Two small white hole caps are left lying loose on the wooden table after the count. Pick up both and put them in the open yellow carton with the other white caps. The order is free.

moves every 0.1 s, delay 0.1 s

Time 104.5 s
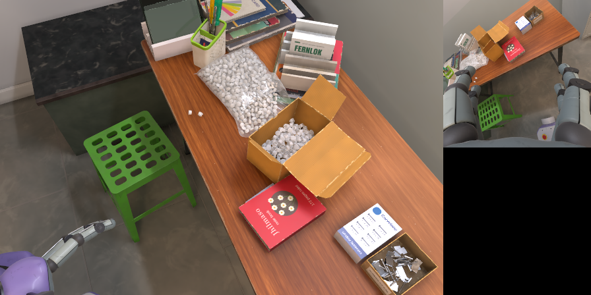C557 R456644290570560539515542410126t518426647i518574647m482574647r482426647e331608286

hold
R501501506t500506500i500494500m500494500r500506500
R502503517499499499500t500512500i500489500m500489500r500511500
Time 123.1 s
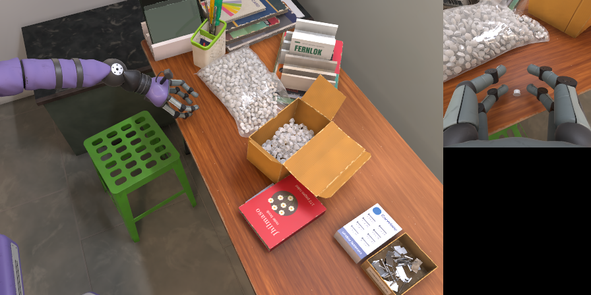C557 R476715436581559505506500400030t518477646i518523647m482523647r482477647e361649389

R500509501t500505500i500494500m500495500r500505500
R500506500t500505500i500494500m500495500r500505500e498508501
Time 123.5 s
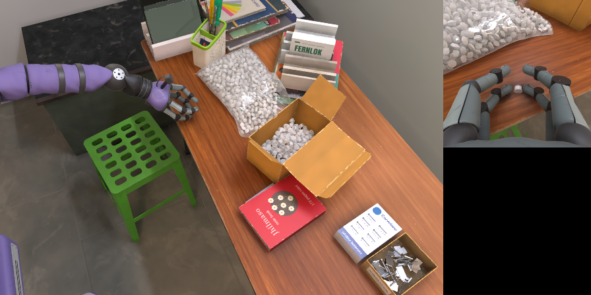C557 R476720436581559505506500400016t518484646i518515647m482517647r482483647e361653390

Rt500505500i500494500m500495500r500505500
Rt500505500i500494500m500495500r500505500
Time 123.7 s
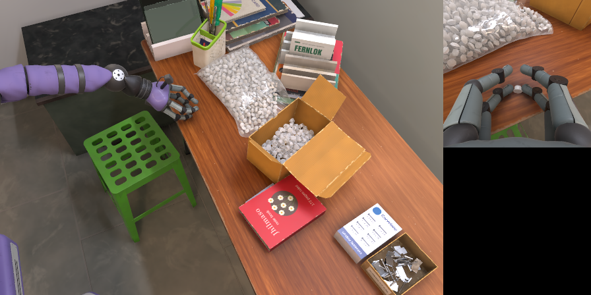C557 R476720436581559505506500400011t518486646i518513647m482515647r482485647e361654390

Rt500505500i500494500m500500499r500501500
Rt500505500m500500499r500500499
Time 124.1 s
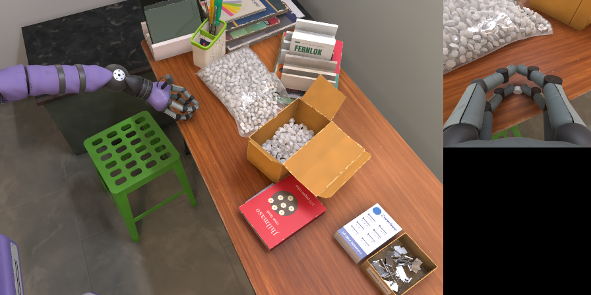C557 R476720436581559505506500400000t518492647i518506648m482514647r482487647e361654390

R500491500t500502498r500508498
R500482500m500493498
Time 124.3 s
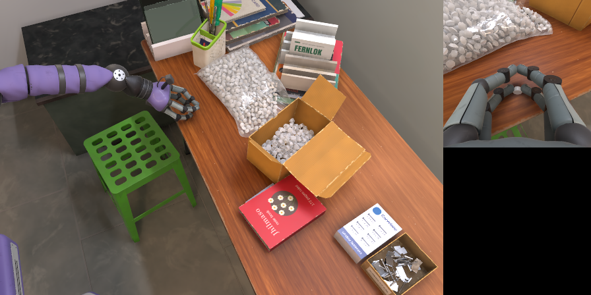C557 R476720436581559505506500400000t518494647i518507648m482513646r482487647e361653390

R500475499
R502470499t500502499
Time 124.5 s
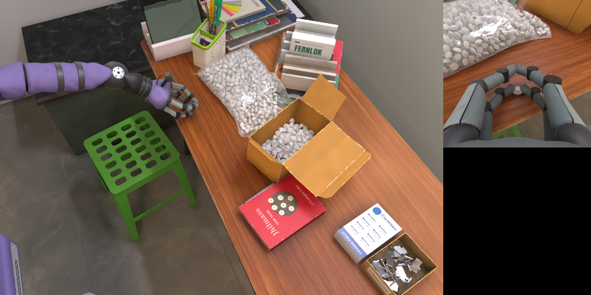C557 R476716436581559505506500400000t518493646i518505647m482513647r482488647e361651390

R504470498
R503481498
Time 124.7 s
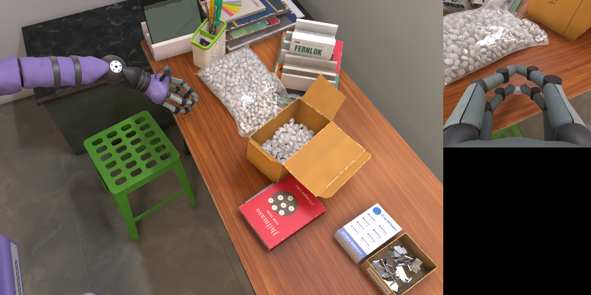C557 R477710436581559505506500400000t518493646i518505647m482512646r482488647e360646389

R503493497
R501499499
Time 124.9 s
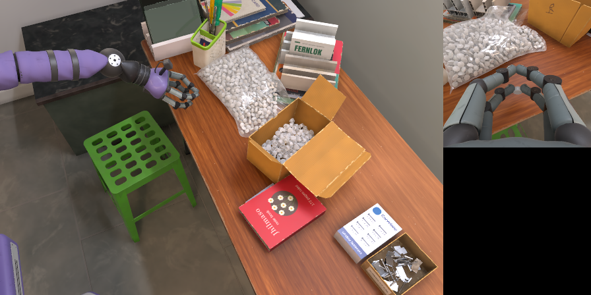C557 R478705435581559505506500400000t518492646i518505647m482512646r482488647e361643388

R499500502
R498500502
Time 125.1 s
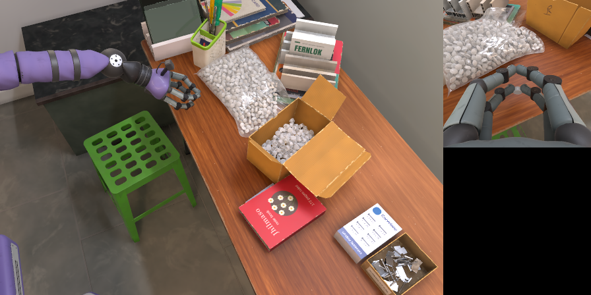C557 R478705434581559505506500400000t518492646i518505647m482512646r482488647e361643388

R499500501
hold
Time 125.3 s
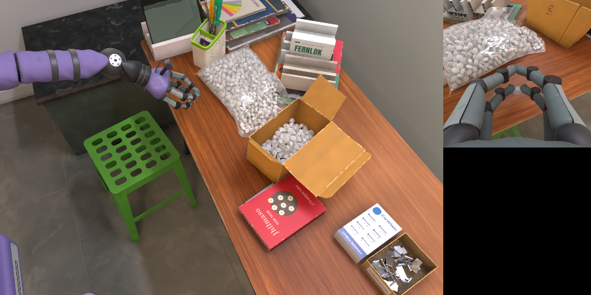C557 R478705435581559505506500400000t518492646i518505647m482512646r482488647e361643388

hold
hold
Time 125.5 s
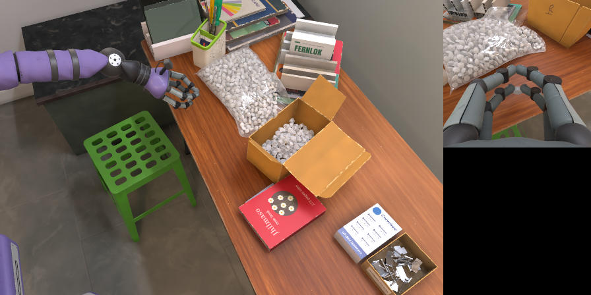C557 R477705436581559505506500400000t518492646i518505647m482512646r482488647e361643388

R512497493501501501500
R524493487504502501500
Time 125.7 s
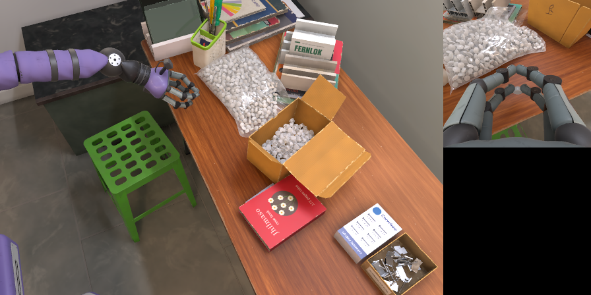C557 R477705436581559505506500400000t518492646i518505647m482512646r482488647e361643388

R531488483507503502500
R534485480509505503500
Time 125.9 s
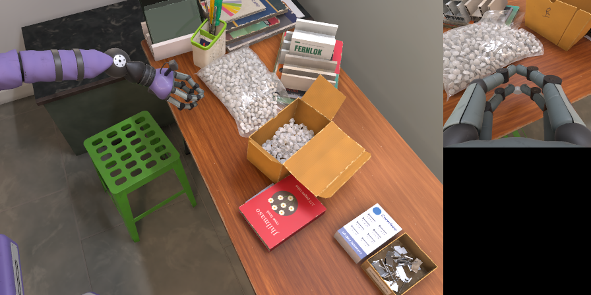C557 R483703433580559505504503400000t518492646i518505647m482512646r482488647e365641387

R539480478510506503500
R541479478511506504500t500502499
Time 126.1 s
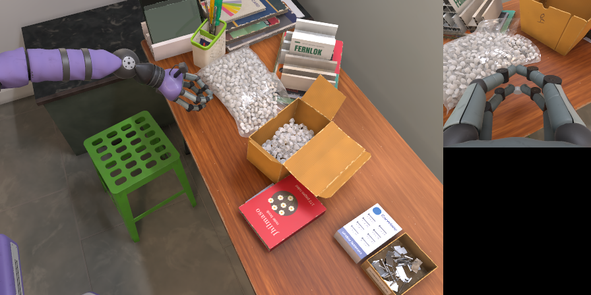C557 R490700429579561506500510400000t518492646i518505647m482512646r482488647e371638385

R541479477511506504500i500496498
R542479476512506503500
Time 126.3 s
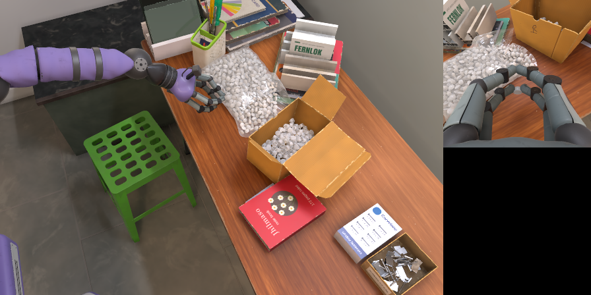C557 R499696424578562508495518402000t518492646i518505647m482512646r482488647e379634382

R542481477512506503500
R543483476511505504500
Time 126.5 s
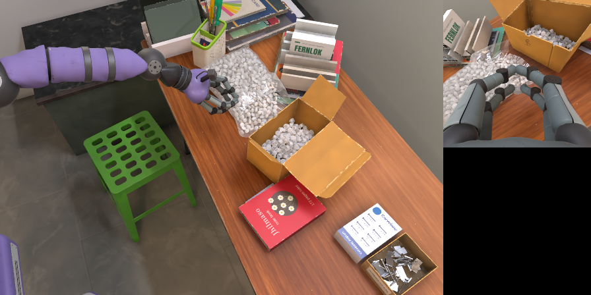C557 R508691419577563509490527404000t518492646i518505646m482512646r482488647e388630377

R544486476511505504500
R544491477511506503500
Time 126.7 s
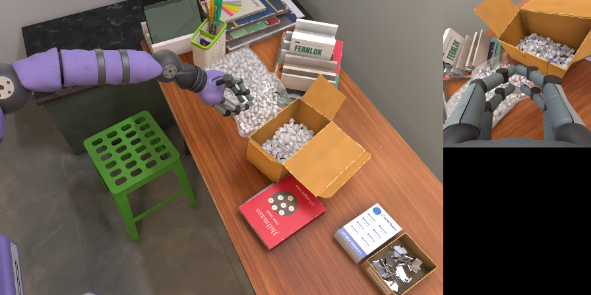C557 R518687413575565512485534407000t518492646i518505646m482512646r482488647e397629372

R544500479512506503500
R543509481511505503500
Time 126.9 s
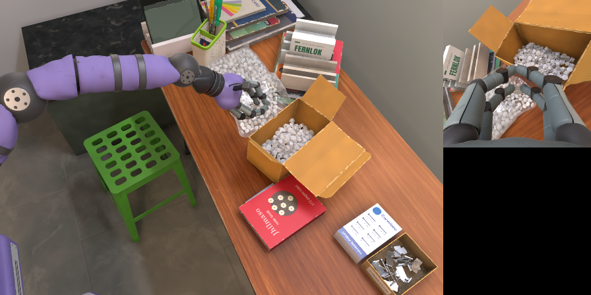C557 R528685408574566513479541411000t518492646i518505646m482512646r482488647e406630367

R537519485509504503500
R528527491506503502500
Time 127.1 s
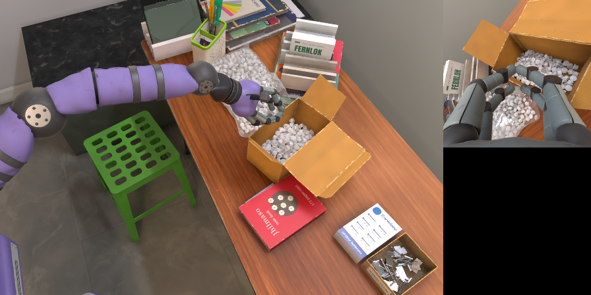C557 R538687404573566516474548416000t518492646i518505646m482512646r482488647e416636361

R519528495503501500500
R512526498t500502499
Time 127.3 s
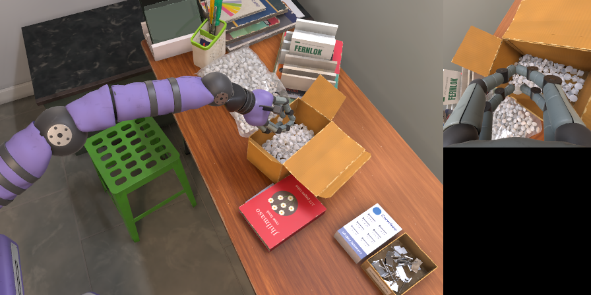C557 R544693401572567517471552419000t518492646i518505646m482512646r482488647e423644356

R507520500
R504514500
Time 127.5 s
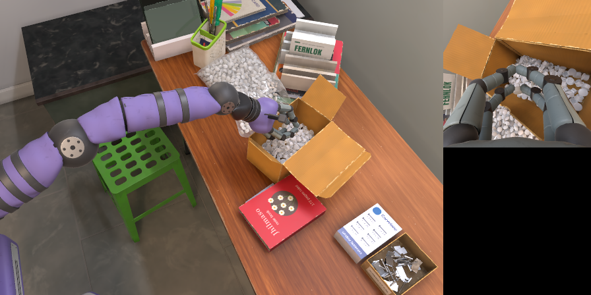C557 R547699401572567518471552420000t518492646i518505646m482512646r482488647e426651354

R501506500
hold
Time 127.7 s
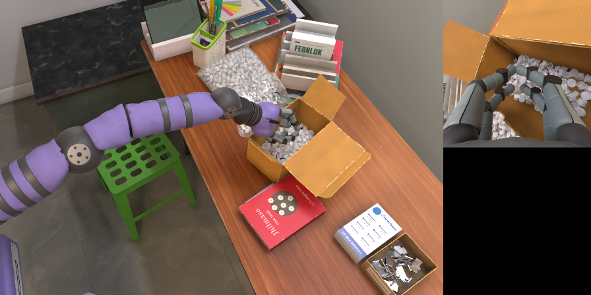C557 R548702401573566518472552420000t518492646i518505646m482512646r482488647e428654353

hold
hold
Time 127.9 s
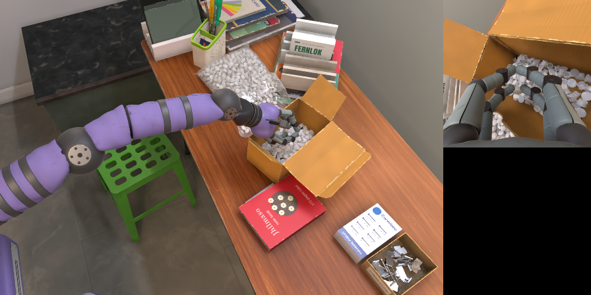C557 R548703401573566518472552420000t518492646i518505646m482512646r482488647e428654353

R501500498
R502500497
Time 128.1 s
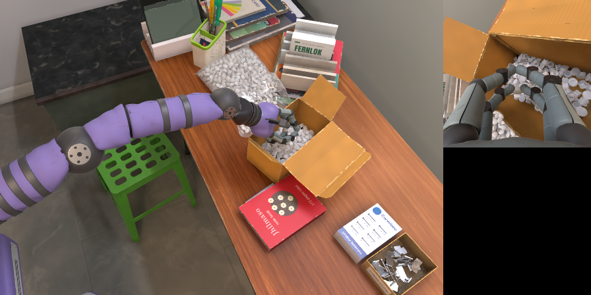C557 R548703401573566518472553420000t518492646i518505646m482512646r482488647e428654353

hold
R500499501
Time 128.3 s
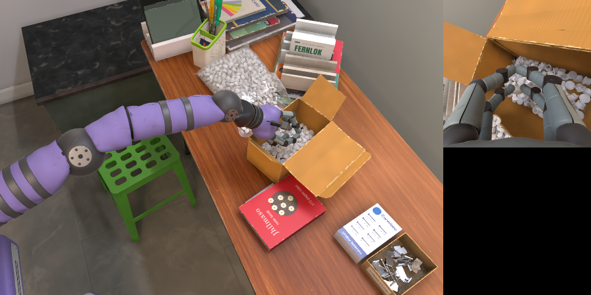C557 R549703400573566518472553420000t518492646i518505646m482512646r482488647e428654352

hold
R500500501
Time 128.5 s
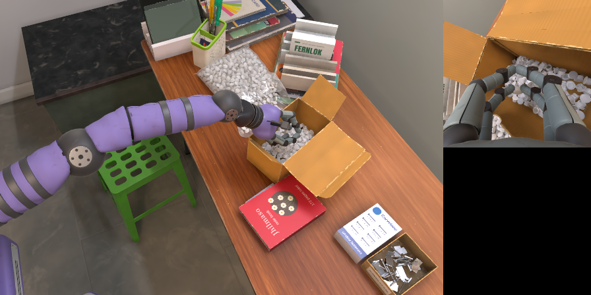C557 R548703400573566518472553420000t518492646i518505646m482512646r482488647e428654352

hold
hold
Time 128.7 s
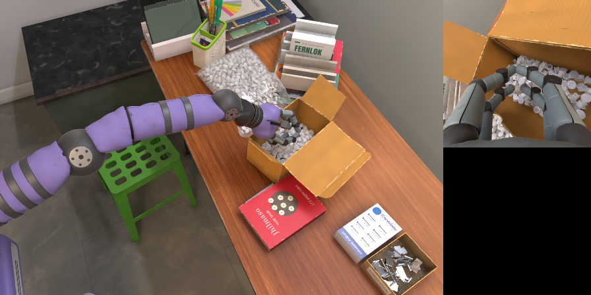C557 R548703400573566518472553420000t518492646i518505646m482512646r482488647e428655352

hold
R500501498t500501499i500497498m500494498r500506498
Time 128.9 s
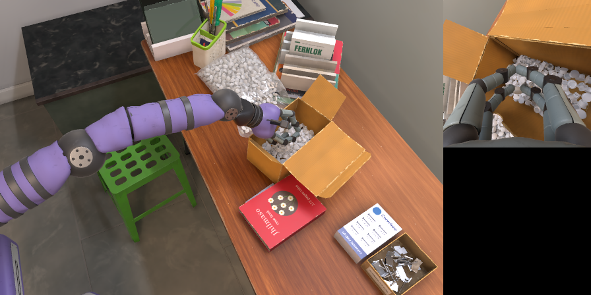C557 R548703401573566518472553420000t518492646i518505646m482512646r482488647e428655352

R501502498t500492501i500507501m500503500r500497500
R501501499t500476502i500526502m500519501r500480501
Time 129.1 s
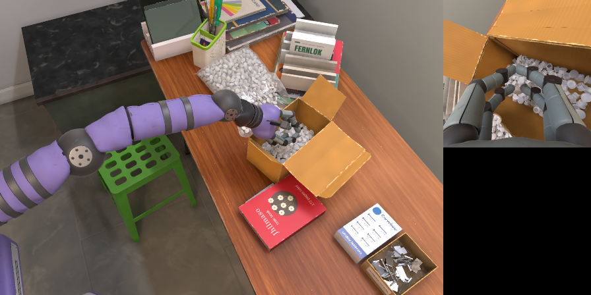C557 R548703400573566518472553420000t518492646i518505646m482512646r482488647e428655353

R500500499t500466501i500537501m500530500r500470500
R498492500t500473499i500532499m500527500r500472499
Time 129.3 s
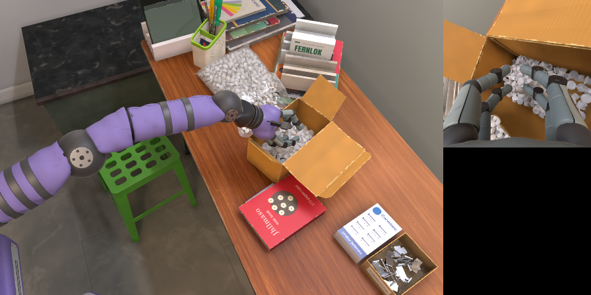C557 R549703400573566518472552420026t518476648i518519648m482522647r482478648e429655352

R498483500
R496473498t500496499r500493499
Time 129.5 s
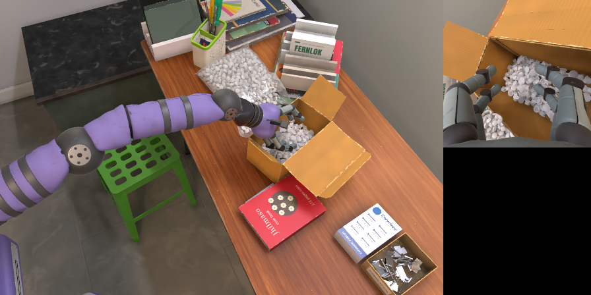C557 R548701400573566518472553420065t518458647i518540647m482540647r482460647e428654353

R494467498i500502500
R490457498498498500500
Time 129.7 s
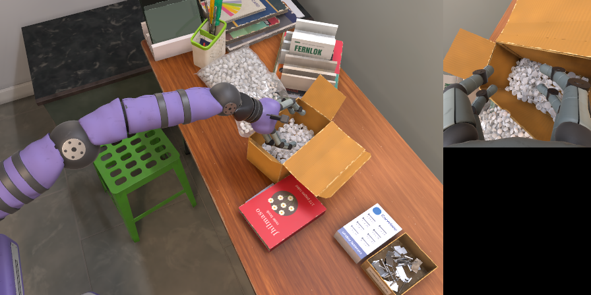C557 R547694400573566518472553420072t518456646i518544647m482543647r482456647e427649353

R487451496495496499500
R484449496495496498500
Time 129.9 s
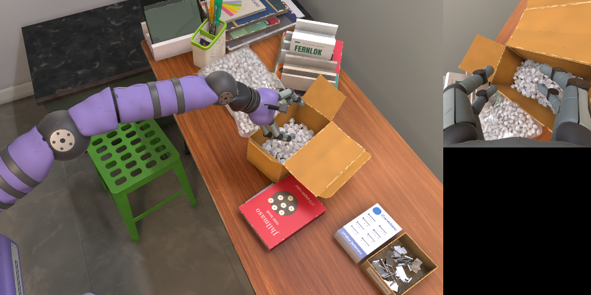C557 R545687400573566518473552419072t518456646i518544647m482544647r482456647e424642354

R483451495495496498500
R484456494495497499500
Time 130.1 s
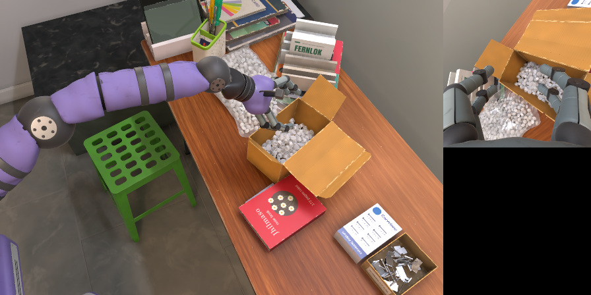C557 R541673399573566518478548415071t518456646i518544647m482544647r482456647e419632355

R484462494495497499500
R487472496496497499500
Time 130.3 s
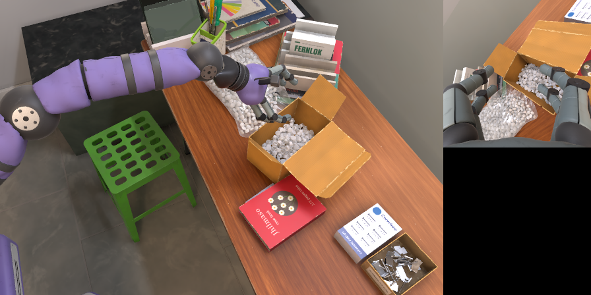C557 R537664397573566518480545413071t518456646i518544647m482544647r482456647e415625355

R490480498498498499500
R495490499
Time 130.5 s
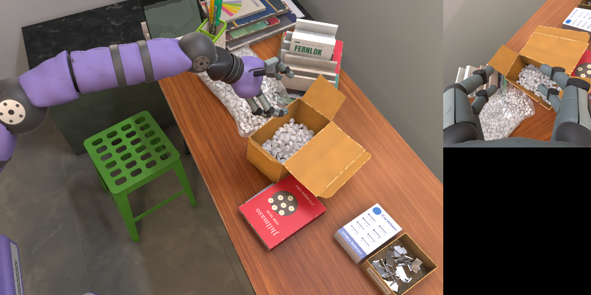C557 R535658396574565518483543411071t518456646i518544647m482544647r482456647e412619354

hold
R500501500
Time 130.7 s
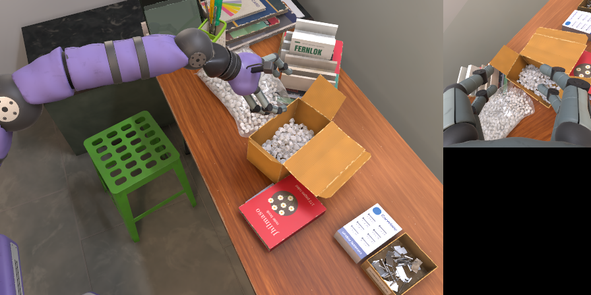C557 R534656396574565518483543411071t518456646i518544647m482544647r482456647e410617354

hold
hold
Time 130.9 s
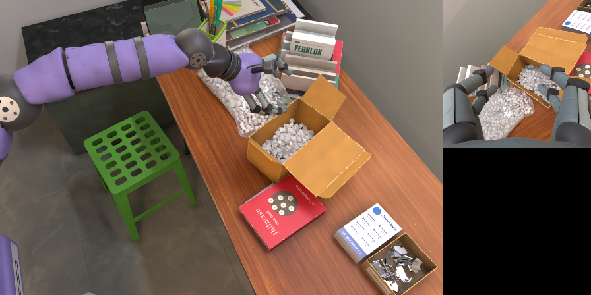C557 R534656397574565518483543411071t518456646i518544647m482544647r482456647e410617354

hold
R499500501
R499499502
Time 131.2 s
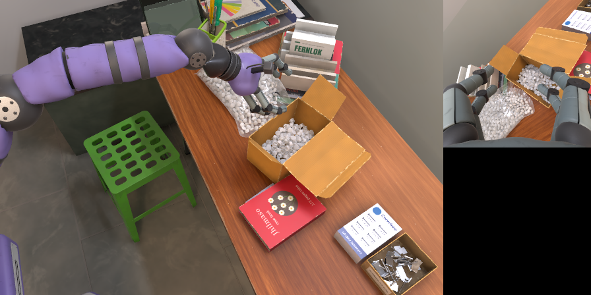C557 R534656397574565518483543411071t518456646i518544647m482544647r482456647e410617354

R499499502
hold
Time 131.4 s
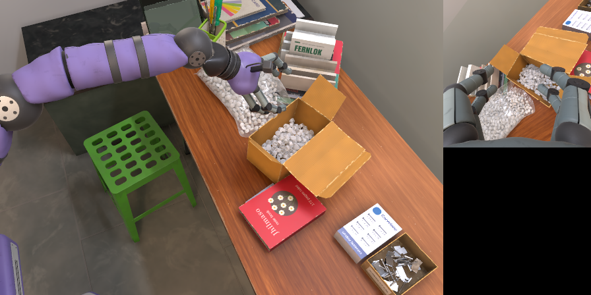C557 R533656397574565518483543411071t518456646i518544647m482544647r482456647e410617355

hold
hold
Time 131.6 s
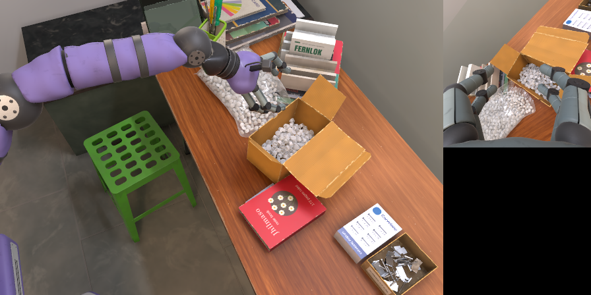C557 R533656398574565518483543411071t518456646i518544647m482544647r482456647e410618355

hold
R500500500
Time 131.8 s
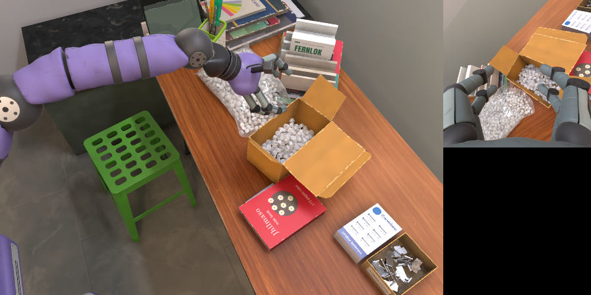C557 R534656396574565517483543411071t518456646i518544647m482544647r482456647e410618354

R499500502
hold
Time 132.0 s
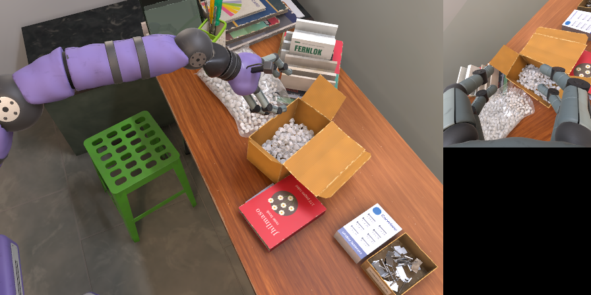C557 R534656397574565518483543411071t518456646i518544647m482544647r482456647e410617354

R499500501
hold
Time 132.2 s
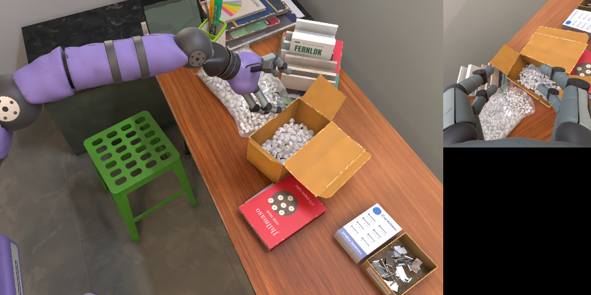C557 R533656397574565518483543411071t518456646i518544647m482544647r482456647e410618355

hold
hold
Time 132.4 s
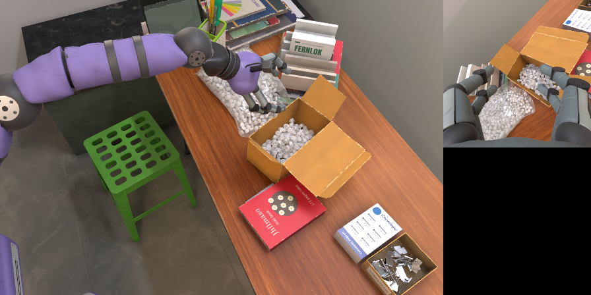C557 R533656398574565518483543411071t518456646i518544647m482544647r482456647e410618355

R501499498
hold
hold
